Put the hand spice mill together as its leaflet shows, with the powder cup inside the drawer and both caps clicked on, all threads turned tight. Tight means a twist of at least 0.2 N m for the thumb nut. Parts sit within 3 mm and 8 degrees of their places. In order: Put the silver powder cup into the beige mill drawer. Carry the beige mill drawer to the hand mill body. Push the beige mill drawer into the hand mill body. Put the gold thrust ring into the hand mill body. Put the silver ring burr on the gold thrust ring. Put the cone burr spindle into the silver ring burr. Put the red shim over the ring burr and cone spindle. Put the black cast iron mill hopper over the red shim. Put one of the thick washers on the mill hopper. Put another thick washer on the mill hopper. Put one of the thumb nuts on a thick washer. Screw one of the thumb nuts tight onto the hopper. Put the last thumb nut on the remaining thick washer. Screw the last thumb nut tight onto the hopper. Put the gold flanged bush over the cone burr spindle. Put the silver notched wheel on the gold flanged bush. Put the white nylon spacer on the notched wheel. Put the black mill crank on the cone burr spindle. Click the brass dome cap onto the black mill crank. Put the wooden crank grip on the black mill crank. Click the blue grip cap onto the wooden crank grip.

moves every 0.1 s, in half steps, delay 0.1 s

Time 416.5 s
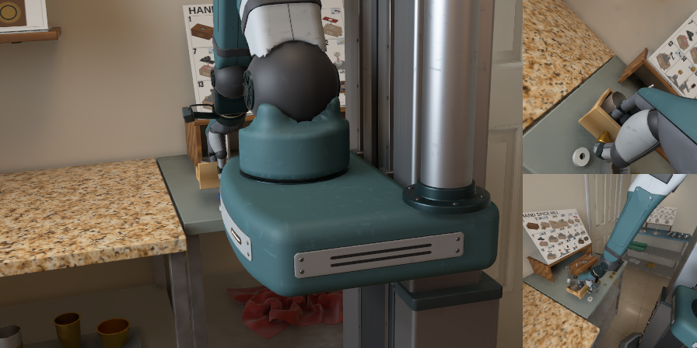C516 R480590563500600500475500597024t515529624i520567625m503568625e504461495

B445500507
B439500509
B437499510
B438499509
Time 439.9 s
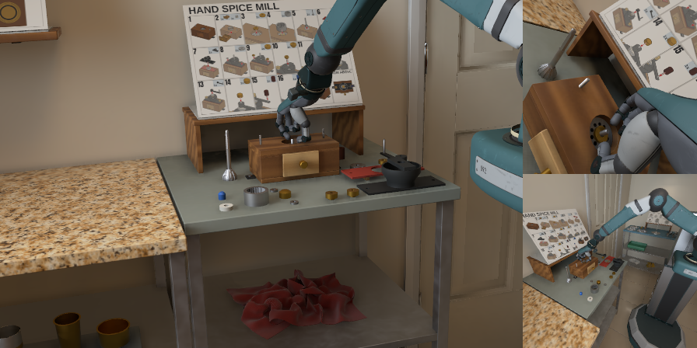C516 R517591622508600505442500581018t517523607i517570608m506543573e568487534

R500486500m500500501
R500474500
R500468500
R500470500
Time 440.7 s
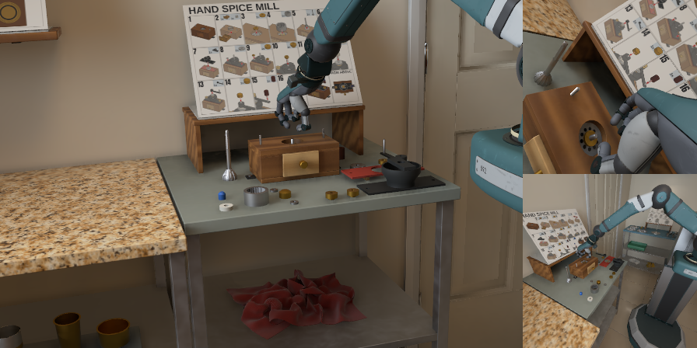C516 R517584622508600505442500581018t517523607i517570608m506543574e569484532

hold
Rt501498504i499504506m500500504
Rt501489513i500515515m499503521
Rt502477517i501527516m498524542
Rt498470512i503529508m498555544
Rt498476503i505518501m499552527
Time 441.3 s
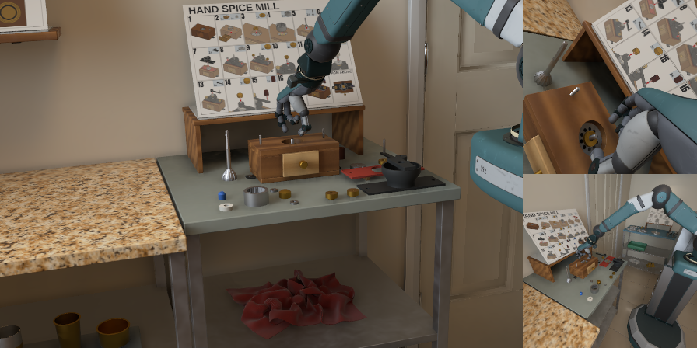C516 R517584622508600505442500581052t518507623i517594625m505555608e569484532

Rt498488499i504507499m500537508
Rt499495499m500518500
hold
hold
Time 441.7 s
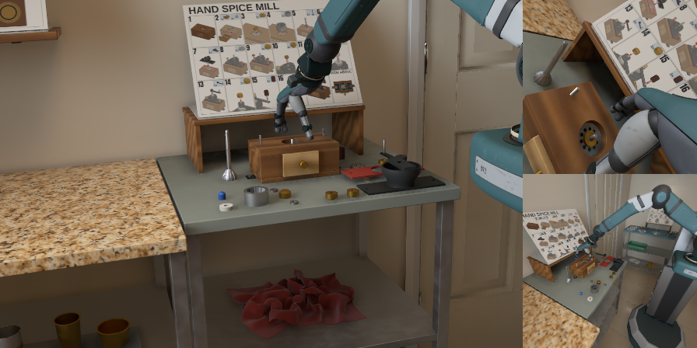C516 R517584622508600505442500581096t516489623i521606624m504602626e569484532

hold
hold
R493490480501498502500t500504501i500497501m500497500
R483484458500498503500t500516501i500484501m500488500
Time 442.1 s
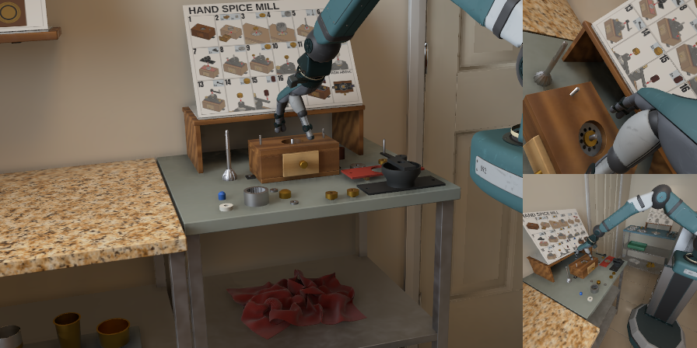C516 R517583621507600505442500581096t515489623i521605624m504606625e569483531

R474488435500496503500t500516501m500488500
R468502420497494502500i500489500m500488500
R462508412497492502500i500499500m500497500
R460510408497492502500t500514500i500491500m500493500
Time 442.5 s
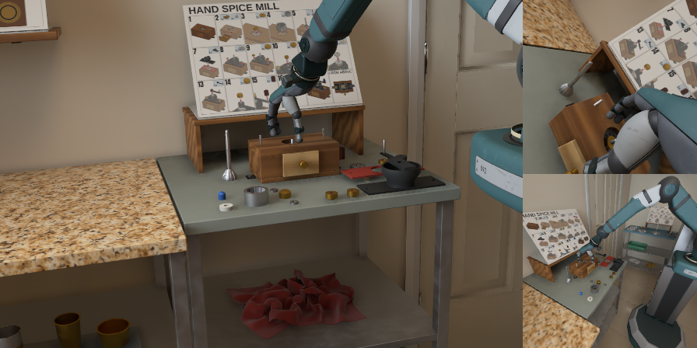C516 R510583605505600504438499579071t516505624i521590626m504592625e567476524

R461510406497492502500t500501500i500499500m500496500
R462512407497490502500m500497500
R460520408497490502500
R461528413495492503500
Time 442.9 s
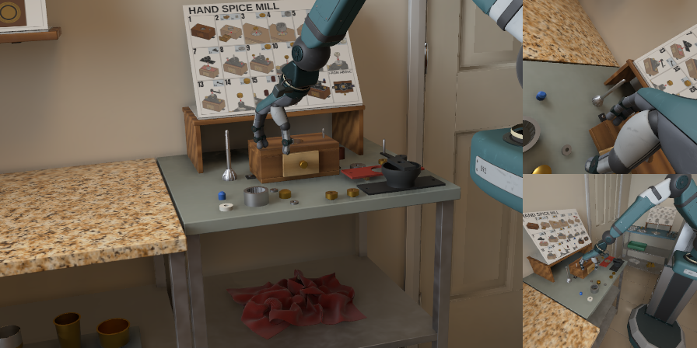C516 R503586586502600503433499574067t515507624i521588626m504588625e564471517

R465532419497492502500
R469534429497492502500
R476530446498494501500
R481522462498496501500
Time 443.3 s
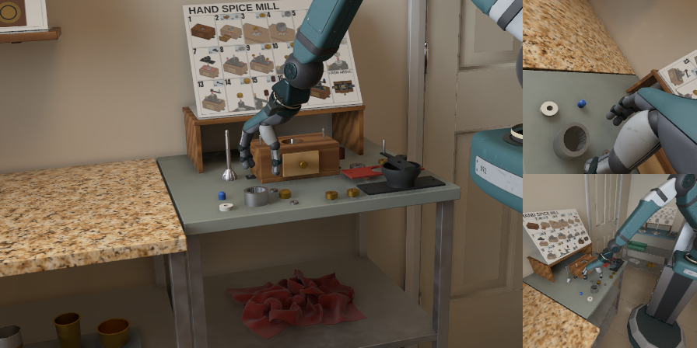C516 R497592571500600501429500570067t515506624i521588626m504588625e559472514

R488516472498496501500
R491512477
R494506487
R497502495
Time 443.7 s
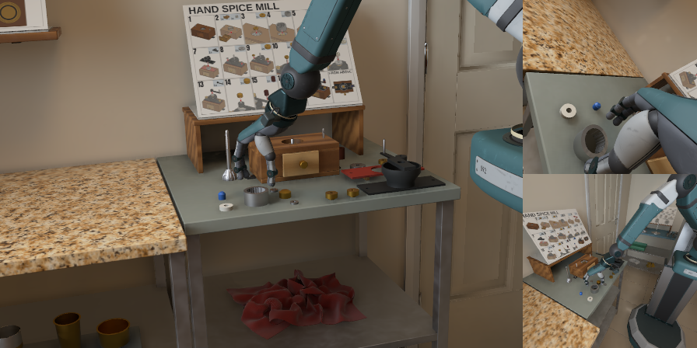C516 R495595567500600500427500569067t515506624i521588626m504588625e557473513

hold
hold
hold
R500520500
R498538501
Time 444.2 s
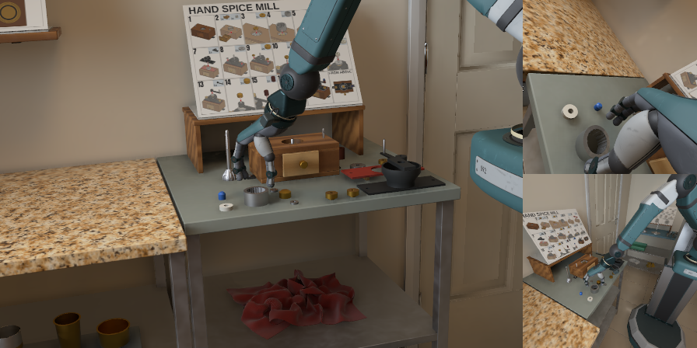C516 R495596567500600500427500569067t515506624i521588626m504588625e557474513

R498538501
R500526500
R502514499
hold
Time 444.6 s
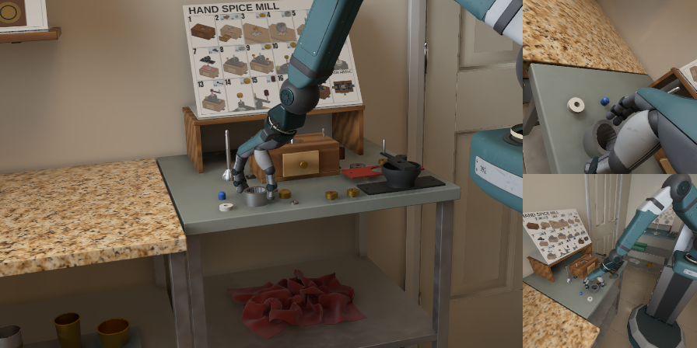C516 R494603567500600500427500569067t515506624i521588626m504588625e554477515

hold
hold
Rt500505500i500496500m500495500
hold
Rt500505500i500496500m500495500
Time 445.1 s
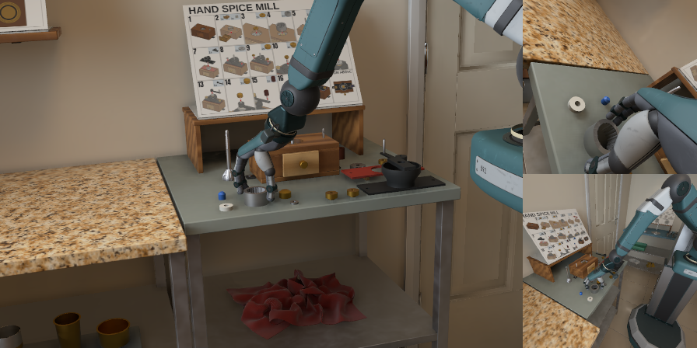C516 R494603567500600500427500569061t516509624i521586626m504585625e554477515

Rt500504500i500496500m500495500
Rt500504500i500496500m500495500
Rt500504500i500495500m500495500
Rt499504500i500495500m500495500
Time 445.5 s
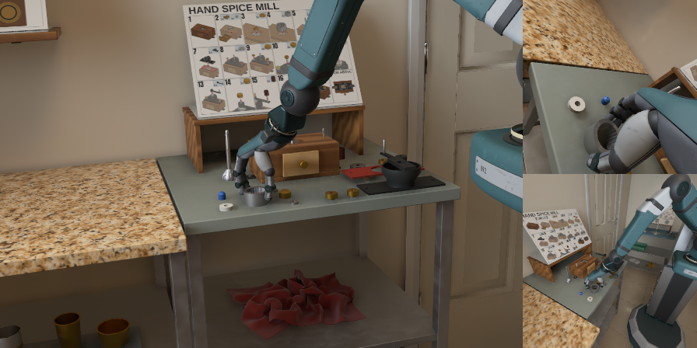C516 R494603567500600500427500569051t516514624i521581626m504580625e554477515

Rt499504500i500495500m500501500
Rt500504500i500495500m500502500
Ri500497500m500498500
Rt501514498i500490499m500493499
Rt502525495i499483497m500489498
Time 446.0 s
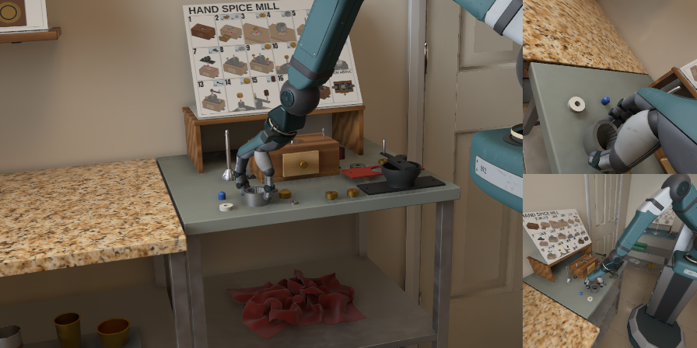C516 R494603567500600500427500569045t515517624i521577626m504578625e554477515

Rt502528493i499481496
Rt502530492i499480495m500488497
Ri499480495
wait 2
R506478513500502500500
R512456528500506500500
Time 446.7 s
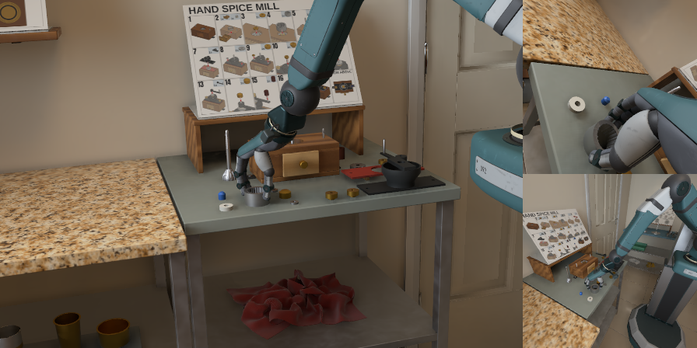C516 R495602567500600500427500569044t516517624i521576626m503577625e554477515

R519438548500510500500
R526432565500512500500
R530432577500514500500
R533438582500514500500
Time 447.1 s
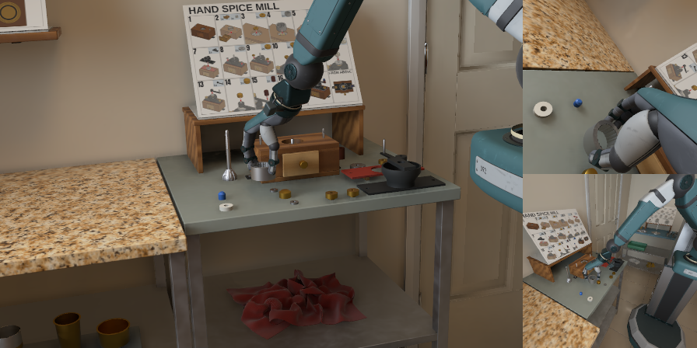C516 R499588580500600500434500575044t516517624i521576626m503577625e562472516

R535448585500514500500
R539454590502514499500
R541462593500516500500
R539470594500516500500
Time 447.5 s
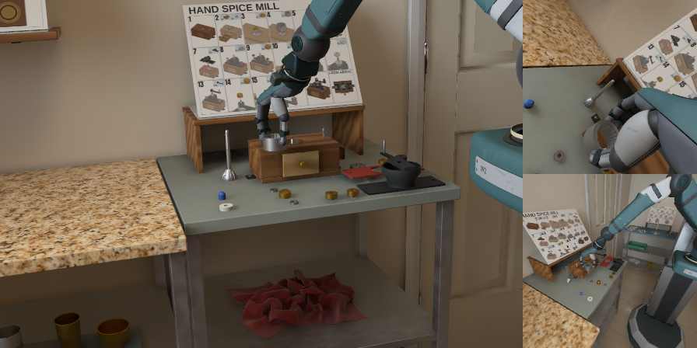C516 R506579596500600500441500581044t516517624i521576626m503577625e566471519

R537480591503514500500
R536490582503512500500
R530498564500510500500
R522502546500506500500
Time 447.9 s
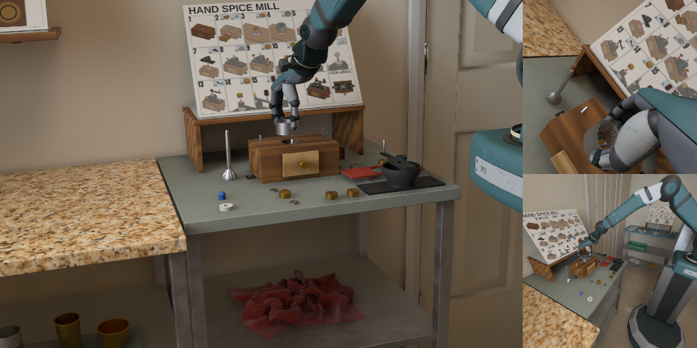C516 R514576615500600499450500587044t516517624i521576626m503577625e569477527

R513508530t501529492m501489497
R509512520503502500500
hold
R502502503
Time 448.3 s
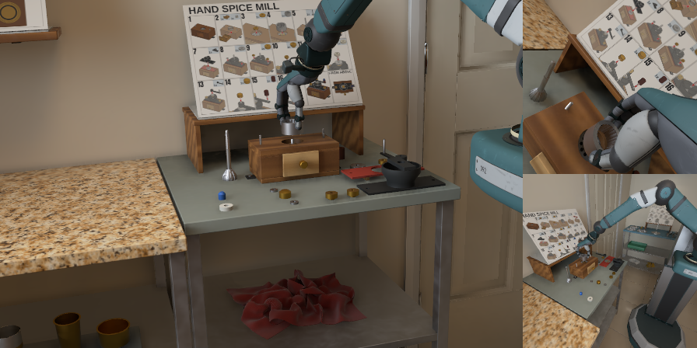C516 R516578620500600500452499588044t515517624i521576625m504577625e570480530

R502498499500500500500
hold
R500500500
R500514500
R498526501
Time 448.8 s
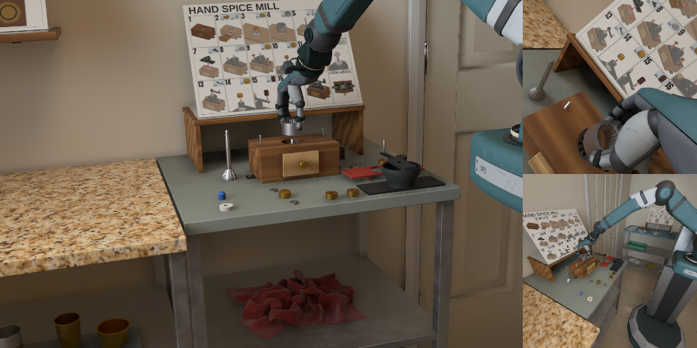C516 R516578620500600500452499588044t515517624i521576625m504577625e569481530

R500522500
R500510500
R500504500
hold
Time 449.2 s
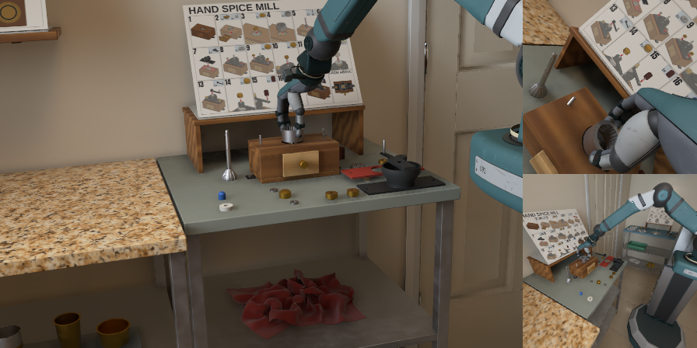C516 R516583620500600500452500588044t515517624i521576625m504577625e569483532

hold
R500498497
hold
R502500499
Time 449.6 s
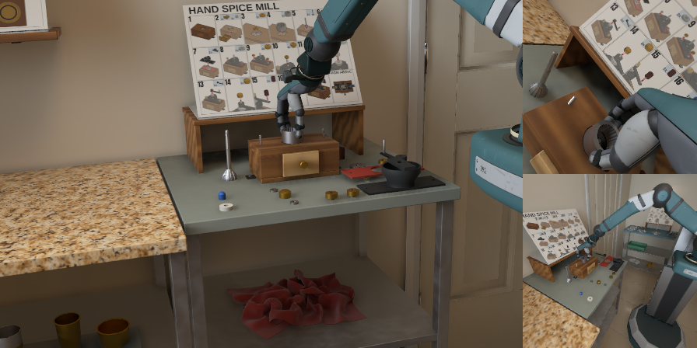C516 R516583620500600500452500588044t515517624i521576625m504577625e569483531

R503500500
R504500502
R500500503
R497500502
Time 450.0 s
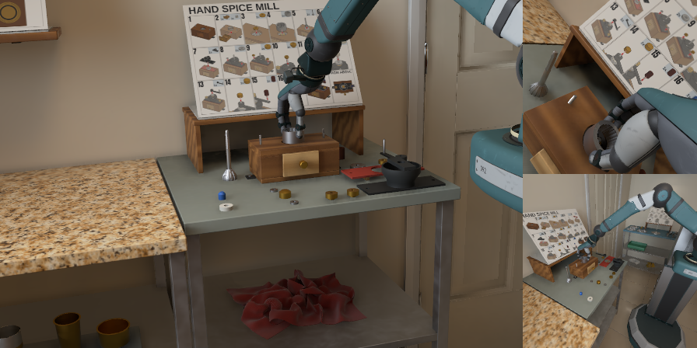C516 R516583621500600500452500588044t515517624i521576625m504577625e569483532

R496500498
R497500495
R499502496
R502502499
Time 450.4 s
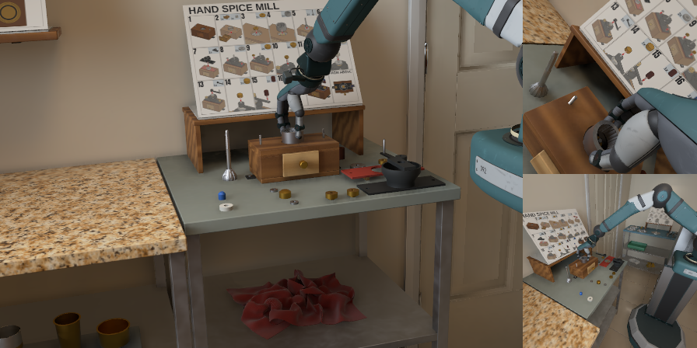C516 R515583620500600500452499588044t514517624i521576625m504577625e569483532

R503502500
hold
hold
R502506499
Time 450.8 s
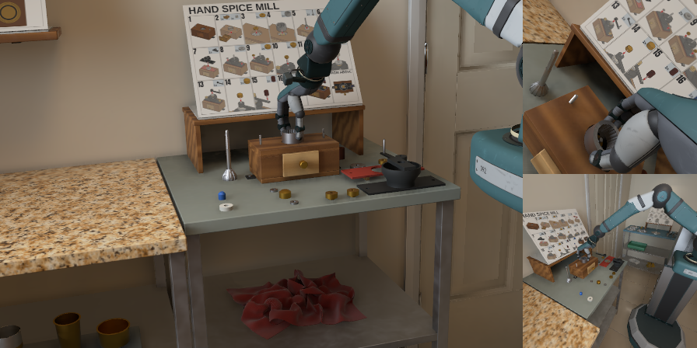C516 R515584620500600500452500588044t514517624i521576625m504577625e569483532

R502512499
hold
hold
hold
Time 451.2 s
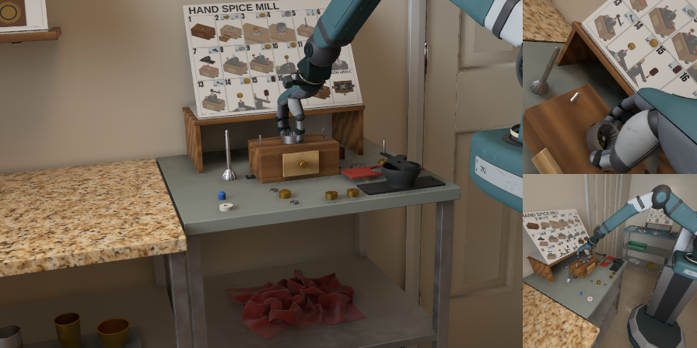C516 R515586620500600500452499588044t514517624i521576625m504577625e568484532

R502500499t501523495i500485497m501491498
Rt500508499i500495499m500497499
Rt500499500i500501500m500501500
Rt500497500i499503500m500503500
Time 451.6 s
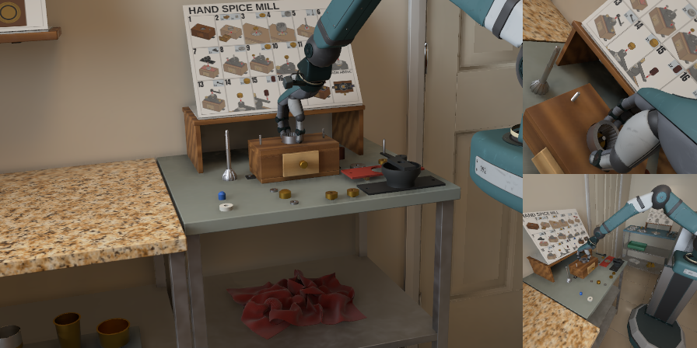C516 R516586620500600500452499588045t514517624i521577626m504578625e568484532

Rt500495500i499504500m500504500
Rt500491500i500508500m500508500
R500500500t501494500m500505500
Ri500503500m500502500
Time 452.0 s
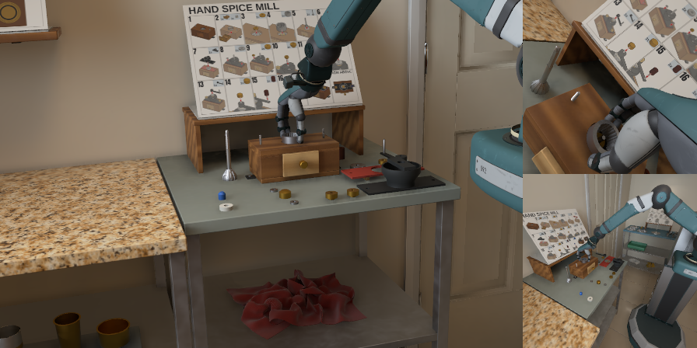C516 R516586620500600500452499588059t514510625i521584626m504584626e568484532

Rt501500500
Rt500501500i500499500
R499500498
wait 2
R501486502
R501474502
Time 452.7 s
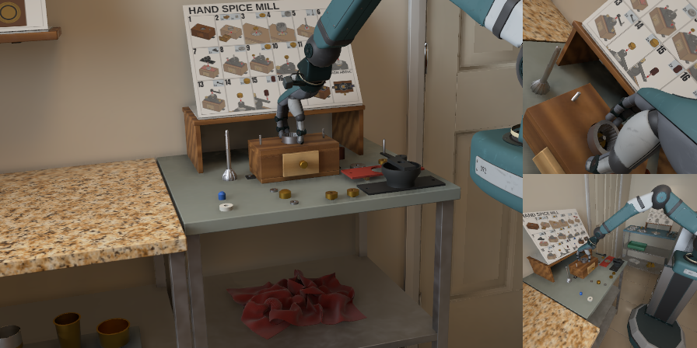C516 R516586620500600500452500588061t515509624i521585626m504585626e568484532

R500466500
R500470500
R500480500
R500492500
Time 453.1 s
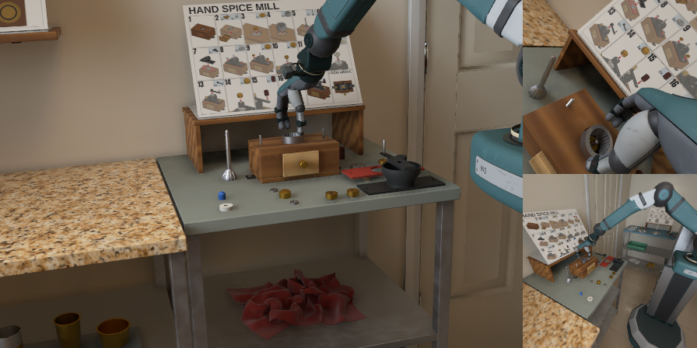C516 R516580620500600500452499588060t515509624i521585626m504585626e569481530

hold
hold
R472506495500496500500t500506500i500495500m500494500
R443512489500492500500t500512500i500489500m500488500
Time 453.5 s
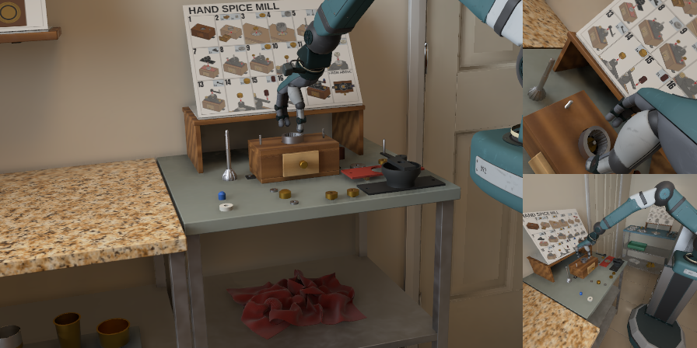C516 R515579620500600500452499587060t515509624i521585626m504585626e568482531

R415516484500488500500i500489500m500488500
R403516480500484500500t500510500i500488500m500488500
R400516482500484500500t500504500i500494500m500494500
R408522487500488500500t500503500i500495500m500496500
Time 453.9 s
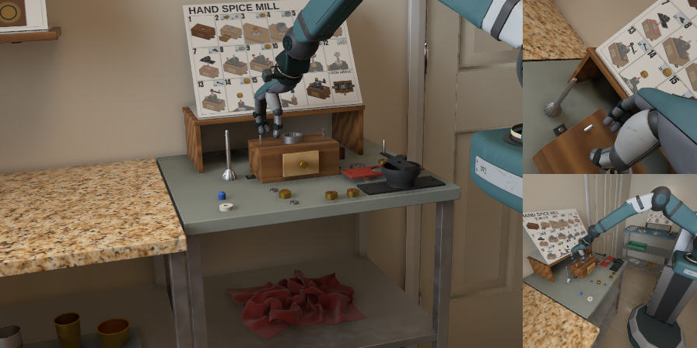C516 R497582617500600500443500582033t515522625i521571626m504570626e560490531

R433530496501492502500t500503500
R460534502501496502500t500503499i500496499m500498499
R476530504t500509498i500493498m500497499
R485524503t500501500i501500500m501500500
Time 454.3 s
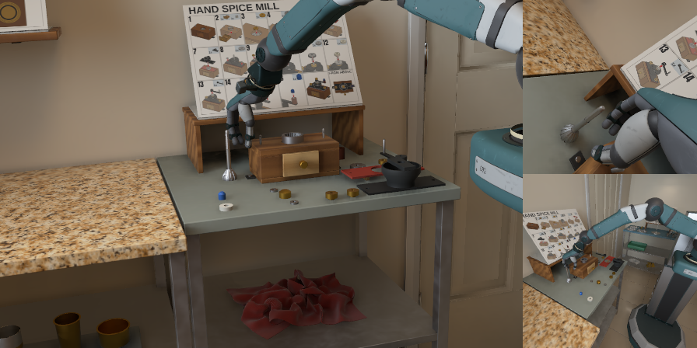C516 R485589617500600500439500579026t515526624i521566625m504567625e554500533

R491514501i500502501m500501501
Rm500501500
Rm500501500
hold
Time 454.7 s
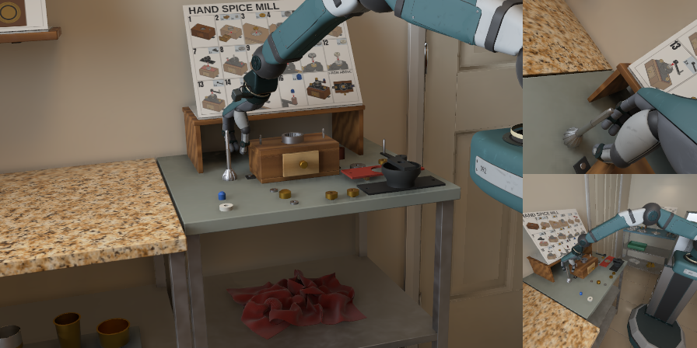C516 R484591617499600500439500579026t515526624i521567626m504567625e554502533

R498502497500498500500
R488510489500496500500
R476516480500494500500
R472514478500494500500
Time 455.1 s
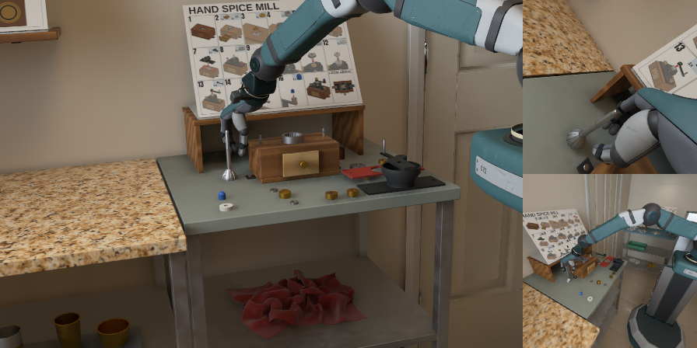C516 R481593615500600500437500578026t515526624i521567626m504567625e552503532

R477508482500496500500
R488504489
hold
R497500500
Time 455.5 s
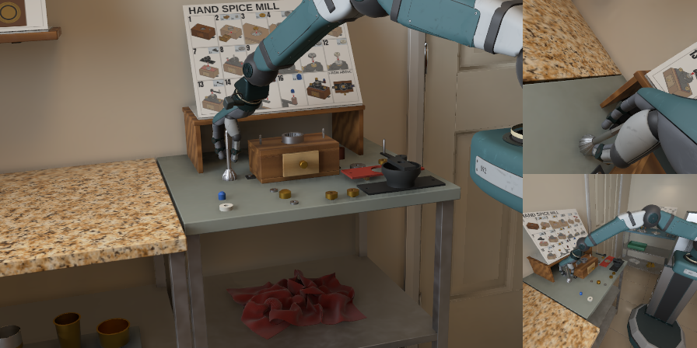C516 R478594612500600500436500577026t515526624i521567626m504567625e551503532

hold
hold
Rt500505500i500494500m500495500
hold
Rt500505500i500493500m500495500
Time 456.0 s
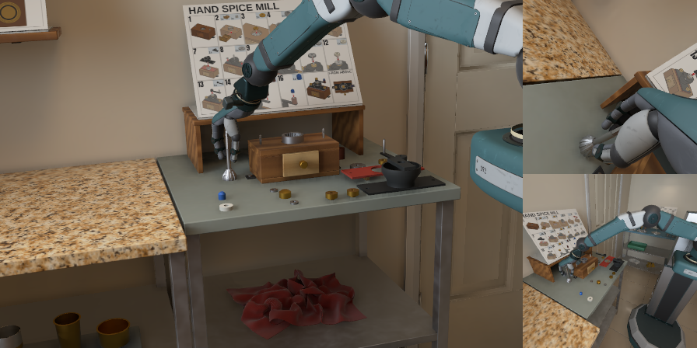C516 R478594612500600500436500577021t515528624i521564626m504565625e551504532

Rt500504500i500493500m500495500
Rt500504500i500493500m500495500
Rt500504500i500493499m500495500
Rt500504500i500496499m500495500
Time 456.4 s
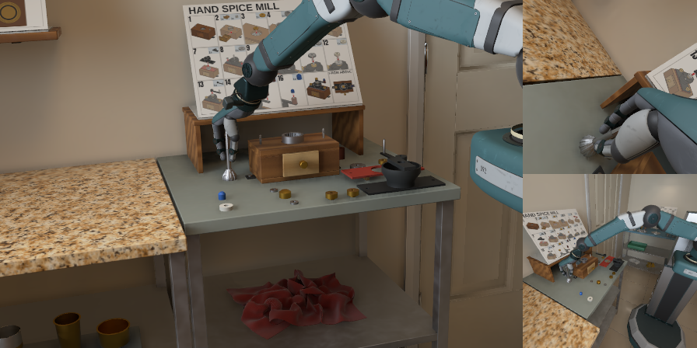C516 R478594612500600500436500577009t515534624i521556626m504559626e551504532

Rt500505500i500499499m500495500
Rt500505500m500494500
Rt500502499i500498499m500499499
Rt500505498i500495499m500499498
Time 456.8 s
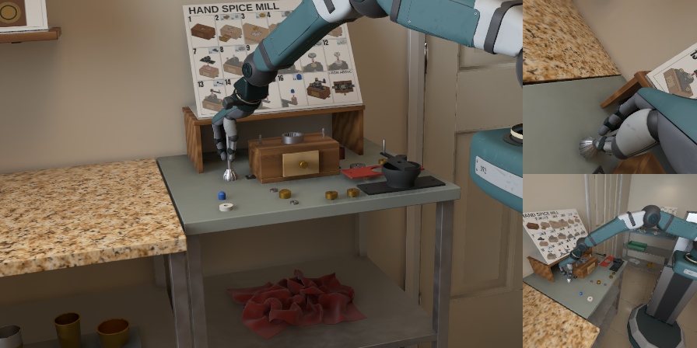C516 R478594612500600500436500577003t516536625i521554625m504555626e551504532

Rt500507497i500494498m500498498
hold
Ri499496499m500496499
Ri499498499m500496498
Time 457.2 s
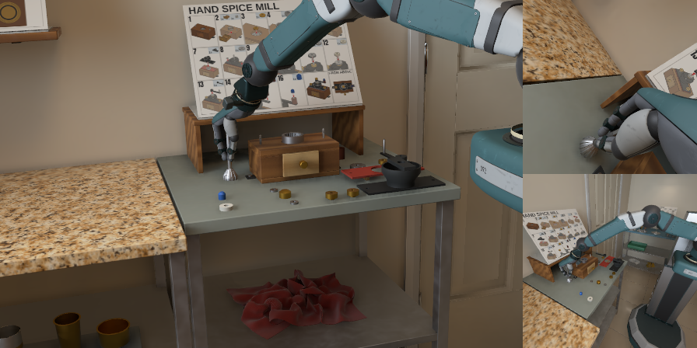C516 R478594612500600500436500577000t515538624i521551624m504555626e551504532

hold
Ri500498499
R502494499
R507472500
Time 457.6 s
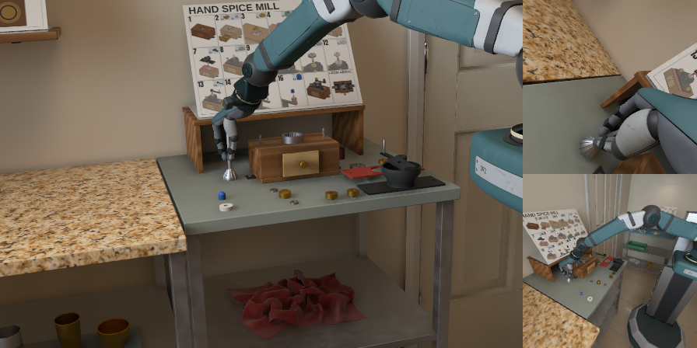C516 R478594612500600500436500577000t515538624i521551624m504555625e551503531

R515446504500502500500
R526420506500504500500
R536406506500504500500t500507498i500497499m501496498
R545402508500506500500t500508498i500496499m501495498
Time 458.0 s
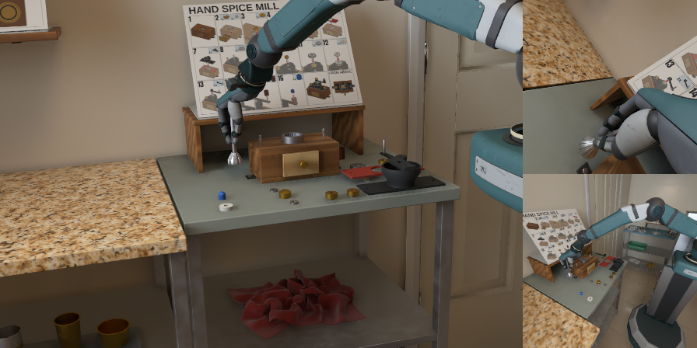C516 R483579613500600501437499578000t516538624i521551624m504555625e555493529

R554410511500508500500t500509498
R572432515499510498500t500509497
R590460520499512498500i499496498m500493497
R597484520500514500500t500509497
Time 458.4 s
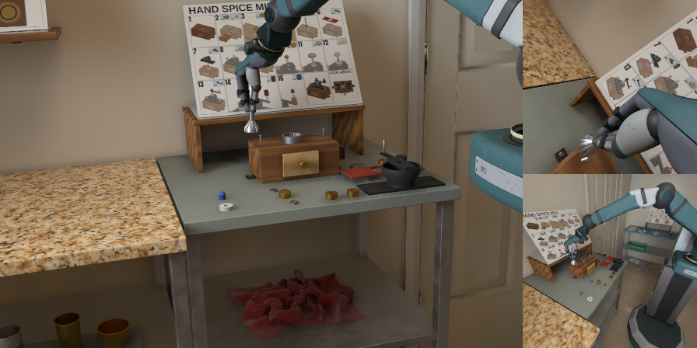C516 R495566616500600500442500582000t516539624i521550625m504556626e561483527

R591498519500514500500
R572504515499512498500
R552508512499508498500
R536512509
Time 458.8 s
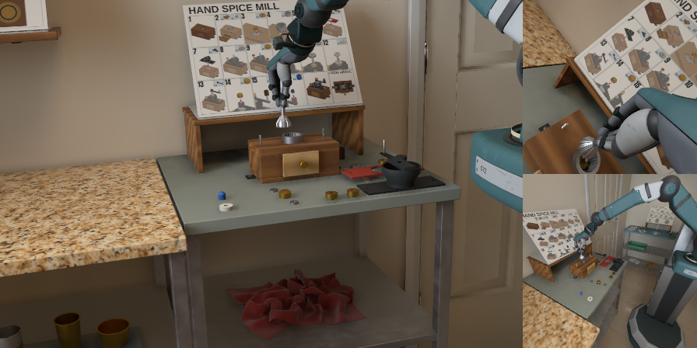C516 R512566619500600500450500587000t516539624i521550624m504555626e570476526

R523512506500504500500
R514508502
hold
hold
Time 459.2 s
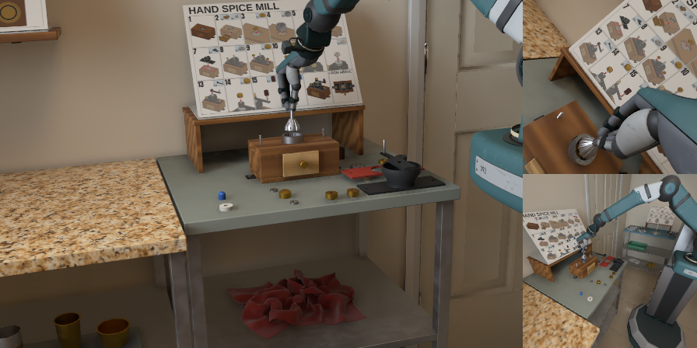C516 R516568620500600500452500588000t516539624i521550624m504555626e571476527

hold
R502498499506498501500
R502498496510498503500
R503498493511498505500
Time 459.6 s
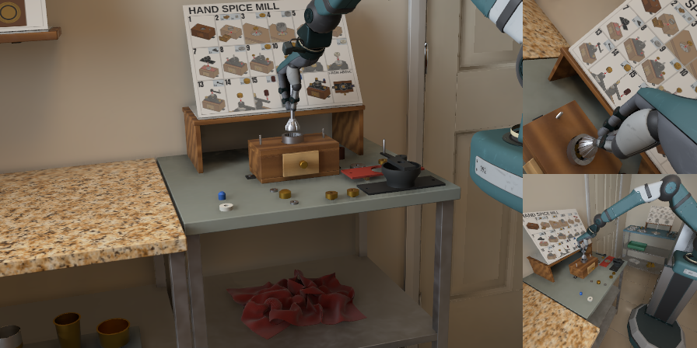C516 R516568620499600504451496587000t516539624i521550624m504555626e572475526

R501498494511498505500i500498500m501492496
R500506497508498504500
R498512501507500503500
R500514500
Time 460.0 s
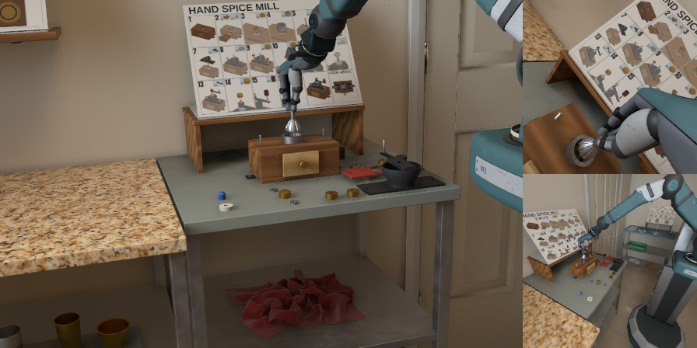C516 R516569620496599510451489586000t516539624i521550625m504555626e572474525

R500510500503500500500
R502506499
hold
R504500495
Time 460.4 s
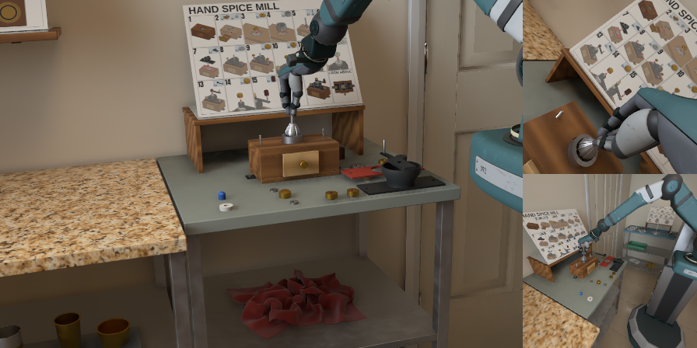C516 R516571620495599511450488586000t516539624i521550625m505555626e572474526

R504500492
R503500493
R499502498497500500500
R498502504493500497500
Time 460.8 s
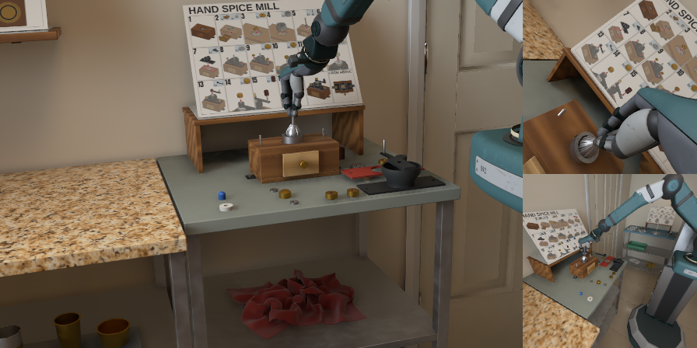C516 R516571619496599510451489586000t516539624i521550625m505555626e572474525

R497504507492500496500
R496504508491500494500
R496502508491500494500
hold
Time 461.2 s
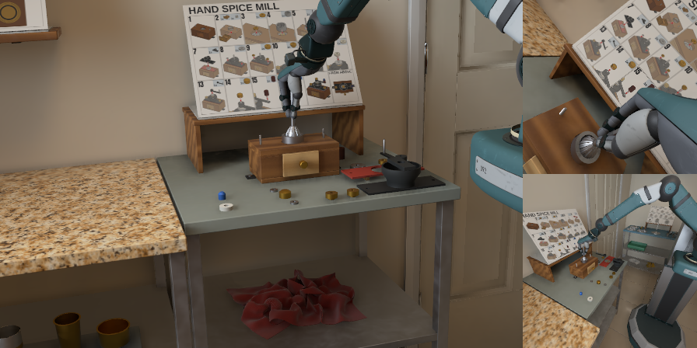C516 R516572620499600504450496587000t516539624i521550625m505555626e571477528

hold
R500498500
hold
hold
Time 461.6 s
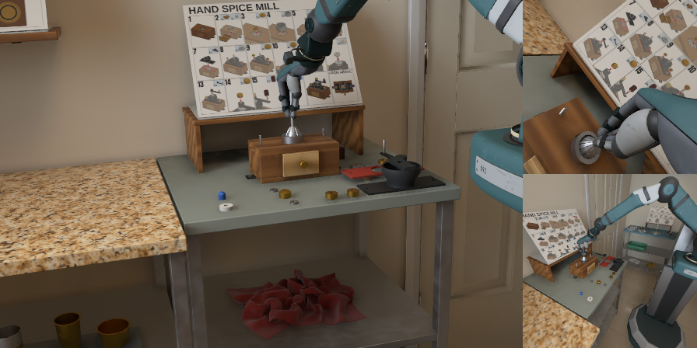C516 R516572620500600503450497587000t516539624i521550625m505555626e571477528

R500500503497500500500
R500500503496500498500
R500502503
hold
